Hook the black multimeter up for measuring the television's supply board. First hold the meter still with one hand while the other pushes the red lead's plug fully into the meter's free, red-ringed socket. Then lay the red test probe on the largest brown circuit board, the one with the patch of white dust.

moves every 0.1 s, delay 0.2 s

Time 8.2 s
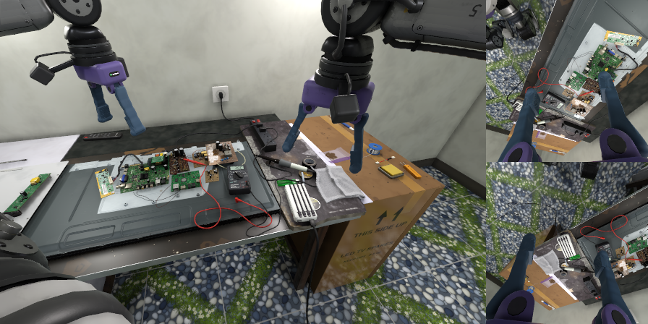C537 R533553323500600500414500552100e587506264 L434553351500600500415500552100e376511297

hold
L500501500
L499504502500502499500
L499510504499504498500
L499517507498506496500e496520507
L501524509498509495500e495529510
L505530511499513494500e497533512
L511535512499516493500e500537515
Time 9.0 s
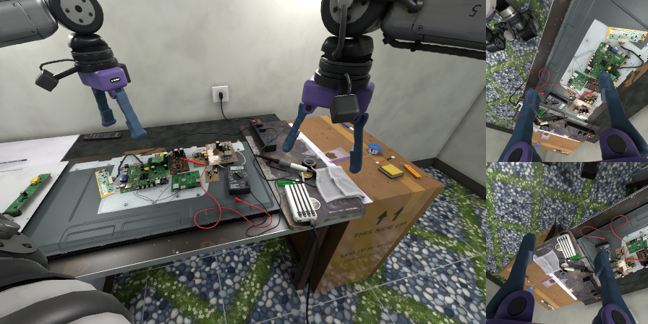C537 R533553323500600500414500552100e587506264 L434560354506600498420506560100e374519300

L518540512498519493500e504543520
L526543512499522493500
Re500500500 L535544511500525493500e516544526
L543542508501528494500e523540529
L550537506503530495500e529535530
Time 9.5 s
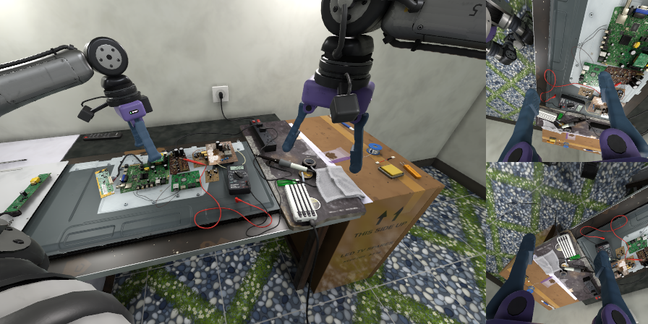C537 R533553323500600500414500552100e587506264 L443580360516598491446516583100e379543312

L555535503504531496500e534531530
L557529501506532497500e537524529
L556522498507531498500e539518527
L552517496507529499500e539512524
L546513496507526500500e535507520
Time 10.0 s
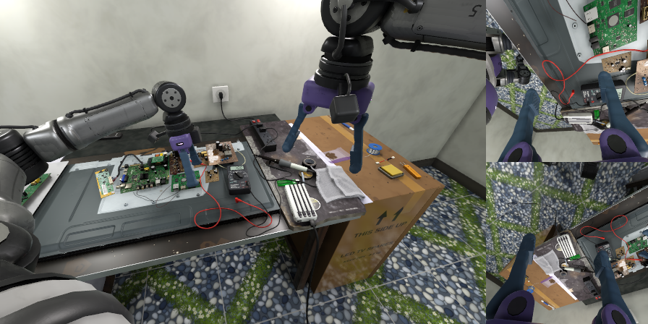C537 R533553323500600500414500552100e587506264 L476599361516598488509511599100e398558328

L540509495507522501500e532504517
L532505496506518501500e527501513
L522503497504513500500e518500508
L513502498502508500500e510500504
L505501499
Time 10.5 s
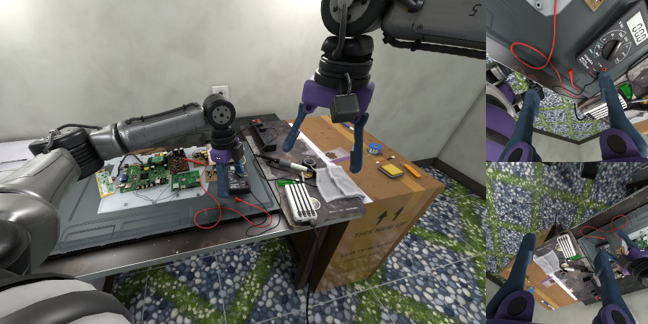C537 R533553323500600500414500552100e587506264 L496604359511599493547501588100e415560337

hold
hold
L500500500
R500500500500500500460 L500500500501500500460
R497505503502501502460 L500502500501500500460
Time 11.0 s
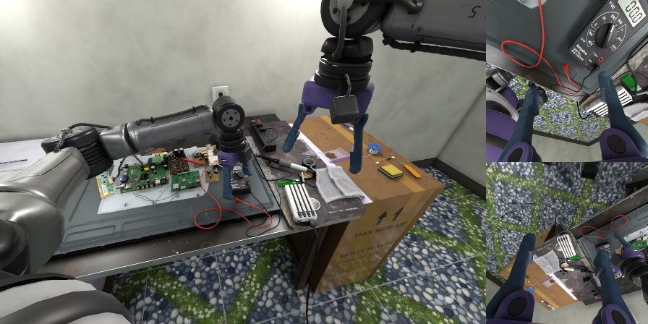C537 R533554323500600500414500552100e587506264 L497604359510599494549500587100e416561337

R494512507505502506460 L499505500500500500460
R491518510508503509460 L499507501
R489523513510505512460 L500507501500501500460
R487525515511505513460 L500507500500501500460
R487525515511505513460 L500507500500501500472
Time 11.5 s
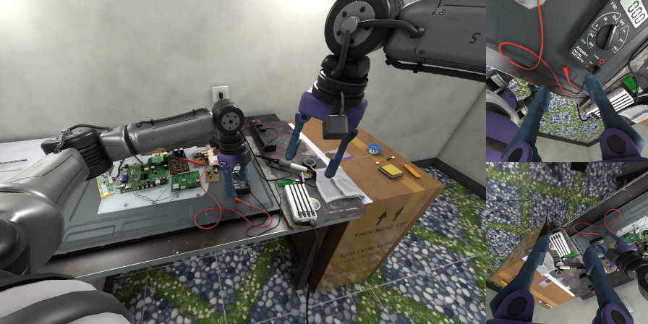C537 R529562328485598514419480555033e593511264 L497607359510599494550500587033e416561337

R487524514511505513480 L500506500
R487524514512505513500 L500506500
R488524514512505513500 L500510500
R488524515512505513500 L500515500500501500500
R488524515511505513500 L499519500
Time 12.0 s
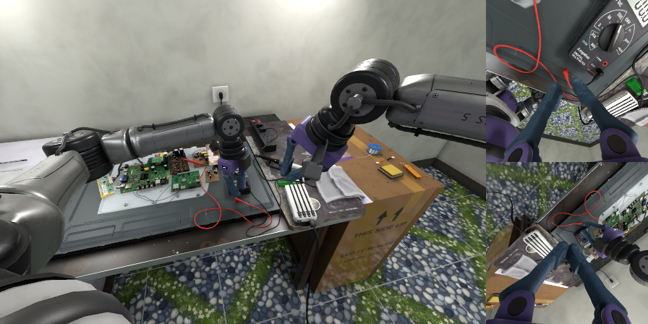C537 R522576336465586536433450555000e601523263 L497612359510599494551500586017e416563336

R488523514511505514500 L499520500
R489523514512506513500 L500517500
R488523514512505513500 L500513500
R488523514511505513500 L500507500
R488524514511505513500 L500503500500500500482
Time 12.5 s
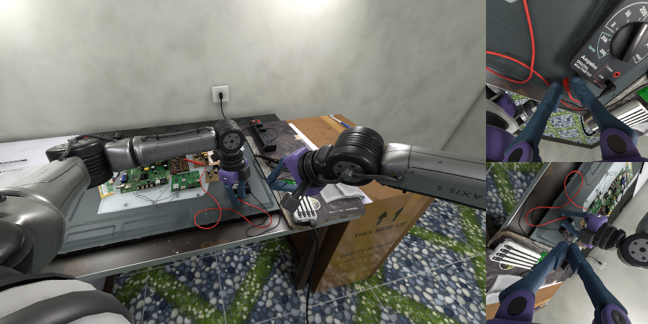C537 R516588343452568555452427548000e604538263 L497621359510599494551500586017e416566335

R488524514512505513500
R488523514512505513500
R491519512510504511500
R494515510507504508500
R497509506505503504500
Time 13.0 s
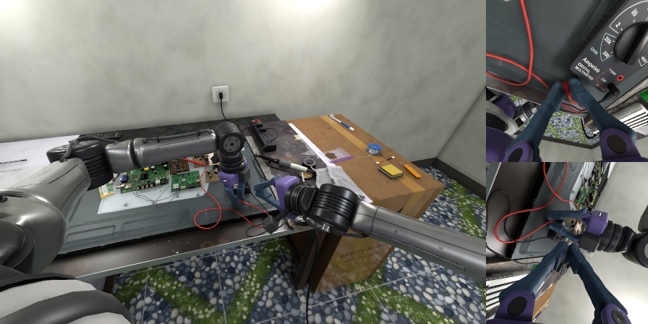C537 R509601351443541572476409534000e601567260 L497621359510599494551500586007e416567335

R499503502502501501500
hold
hold
L500493500500496500500
L500486500500492500500
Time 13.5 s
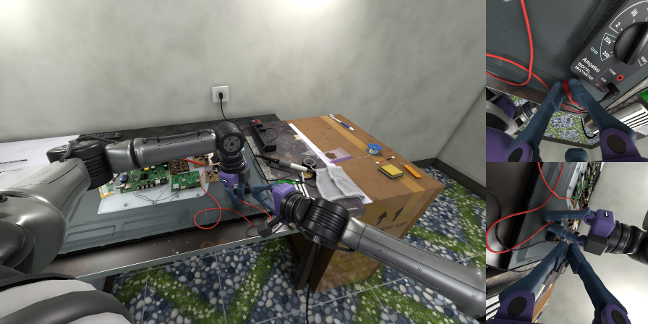C537 R508602352444538573479407532000e599574258 L497621359510599494551500586007e416566335

L500480500500487501500
L500476501499484502500
L501477502499483502500
L501481502499482501500
L502486504499482501500
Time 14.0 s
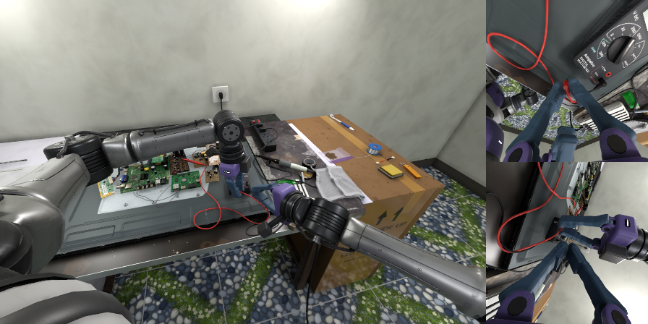C537 R508602352444538573479407532000e599574258 L497611360510599496528501596007e416564336

L502491507499483501500
L503496508500483502500
L504498508500482502500e505497503
L504499508500482501500
L503499508500483501500
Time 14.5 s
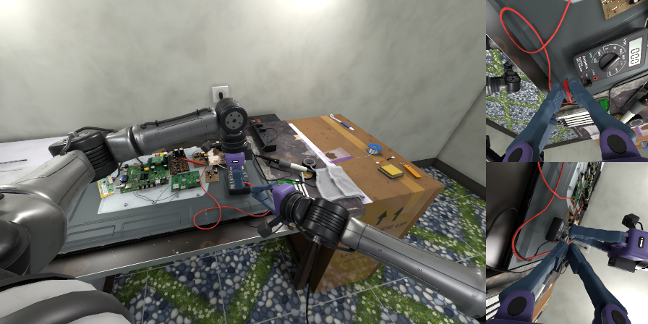C537 R508602352444538573479407532000e599574258 L498606363508600498494503600007e419562338

L503500509500483501500
L503501509500482501500
L503501509499482502500
L504501508499483502500
L504500508500483501500
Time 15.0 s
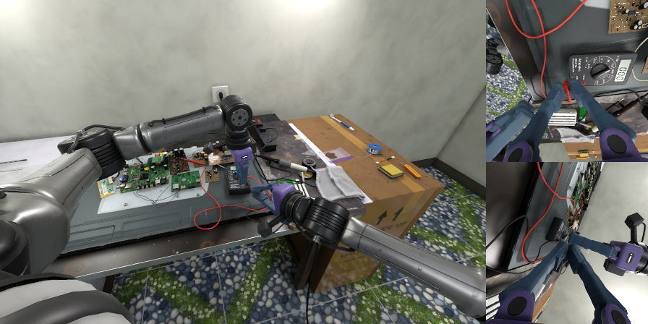C537 R508602352444538573479407532000e599574258 L500606368506600499461503592007e423563339

L503500508500482501500
L503501508500482501500
R499501501 L503501508500482501500
R494502508 L503501509500483501500
R487504517 L503501509500483502500
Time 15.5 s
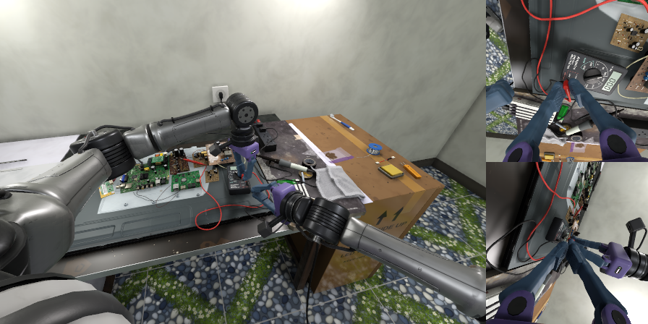C537 R508602352444538574479407532000e599574258 L502606372504600500432502574007e427563340

R479506527 L503501508499482502500
R474508533 L503500508499482501500
R473510533 L504501509500483501500
R477512530 L503501509500484501500
R486515519 L503500507500487501500
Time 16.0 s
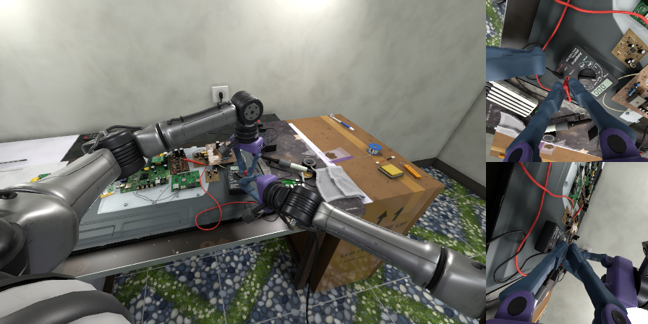C537 R497606366444538573479407532000e582570268 L504607377501600500412501547007e433564341

R495516507 L502500505500490501500
R499513501
R500509500
R500508500 L500500500500500500500
R500507500
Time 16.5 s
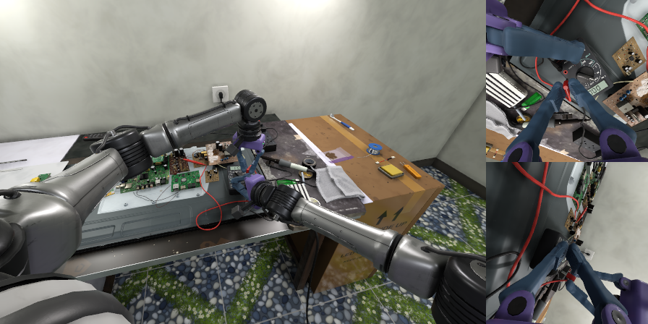C537 R493613371444538573479407531000e572570271 L505607379500600500406500533007e435564341

R500506500
hold
hold
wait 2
L500501502
hold
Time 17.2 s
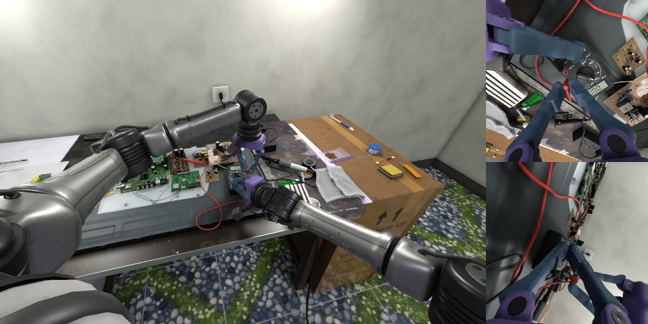C537 R493614372444537574479407531000e572571271 L505607379500600500406500533007e435564341

hold
hold
L499507498e496499500
L498513495
L498514496
L499512499
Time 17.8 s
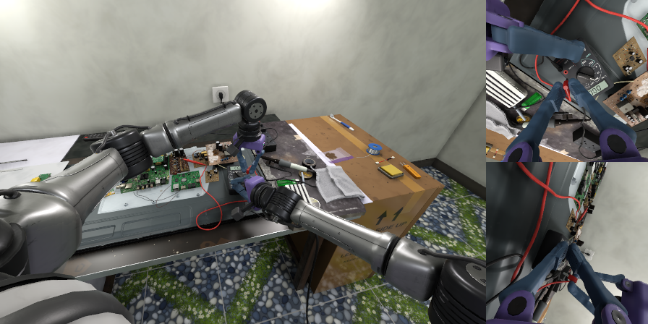C537 R493613372444537574479407531000e572571271 L504609379500600500406500533007e434564341

L500511501
L501510501
L500509500
L500509501
L500512501
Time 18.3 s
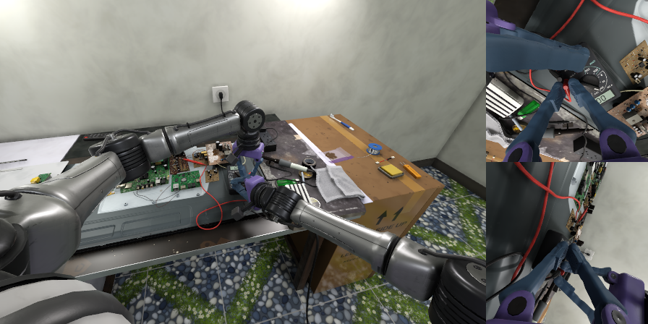C537 R493613372444537574479407531000e572571271 L504614378500600500406500533007e434566341

L500514501
L500515501
hold
hold
L500508501
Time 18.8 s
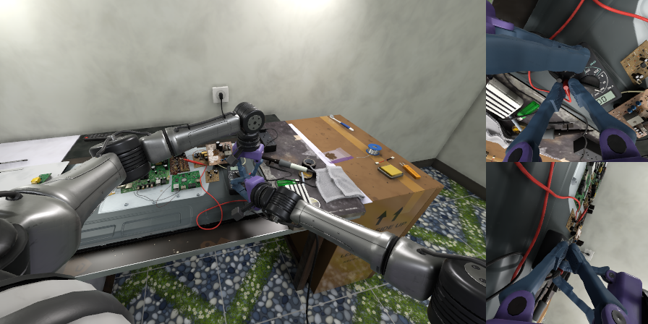C537 R493614372444537574479407530000e572571271 L504615379500600500406500533007e434567341

L500503501
L500501501
L500499501
hold
hold
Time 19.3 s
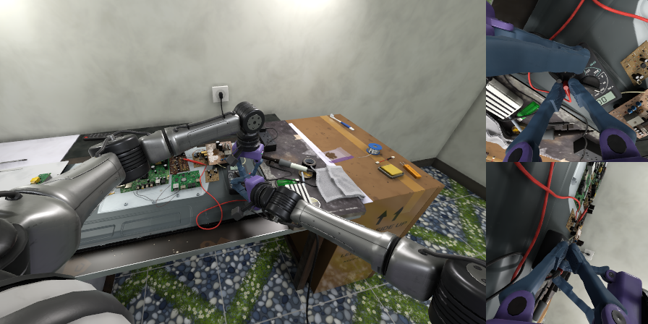C537 R493613372444537574479407531000e572571271 L504615378500600500406500533007e434567340

hold
hold
hold
L500501500
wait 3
L500501500500500500510
L500501500500500500507
hold
hold
R501506500499501500500
hold
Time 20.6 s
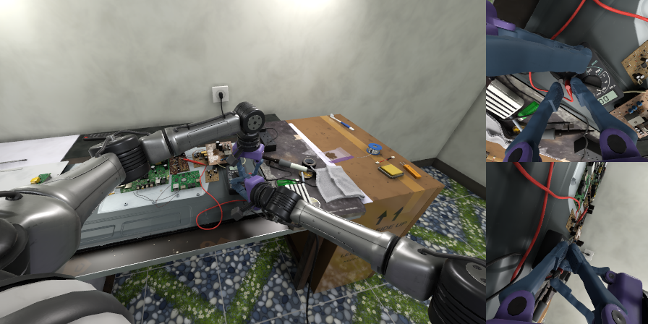C537 R493613372443537574479407531000e572571271 L504615378500600500406500533014e434567340

R501503500 L499497501
R501496500 L499488501
R501486500 L498478502500498500505
R501477499 L496471503500493500500
R502473494500500500540 L491475505500489500500
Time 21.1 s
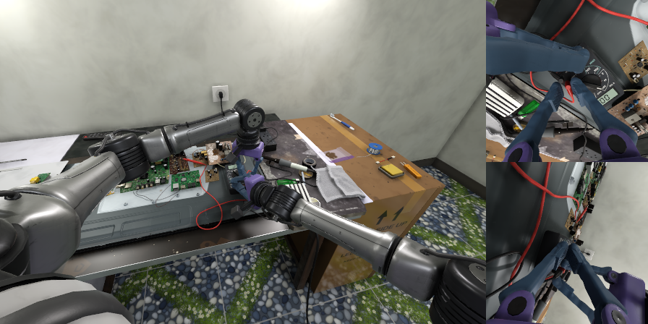C537 R493609371444538574479407531000e573570271 L504608378500600500405500531019e433565341

R506475482500500500540 L484487508500485500500
R511476470500500500540 L479497510500483501500
R514481462500500500534 L478502512500482501500
R515486458 L478503512500482500500
R515488458e533509478 L478503512500482500500
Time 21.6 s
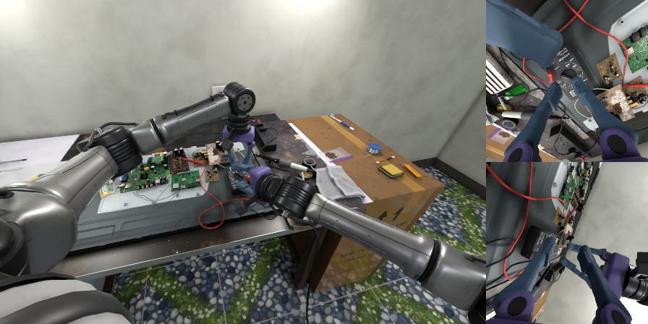C537 R498597357445538574479407532050e588572265 L494603384500600500400500501019e429562340

R513489461e529505480 L478503511500482500500
R510492469 L478503511500482500500
R506496480 L479503511500482500500
R503499491 L479503512500482500500
R501500498 L479502512500482500500
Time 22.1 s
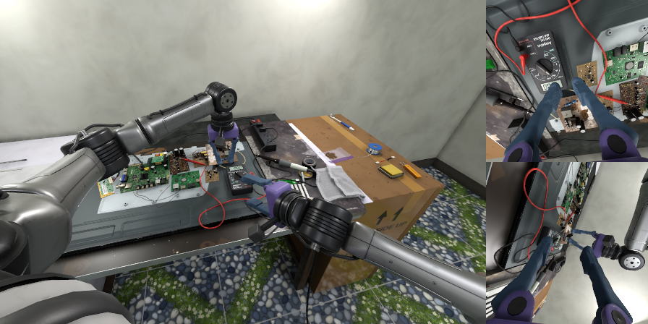C537 R504592341444538574479407532050e601575255 L483605389500600500405500470019e422562339

L479503511500482500500
L479503511500482500500
L479502511500483501500e492496498
L479502511500483501500
L479502511500482500500
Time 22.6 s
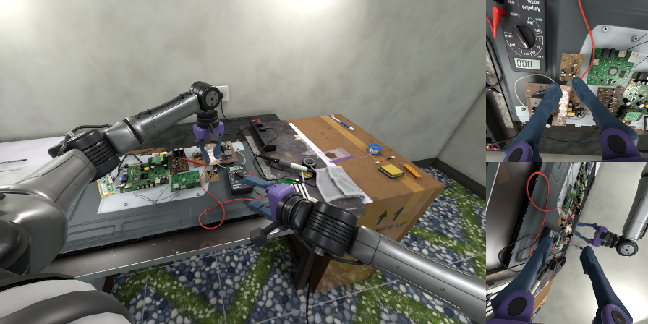C537 R504592341444538574479407532050e601575255 L470606396500600500422500437019e417562337

L479503511500482500500
L478503512501482500500
L478503512501482500500
L478502512500483500500
L479502511500484500500
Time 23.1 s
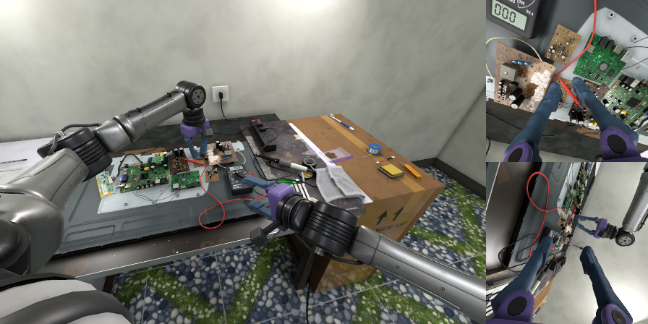C537 R504592341444538574479407532050e601575255 L458608403500600500449500414019e414561336

L483502509500487501500
L489502506500492501500
L496500503500496500500
hold
hold
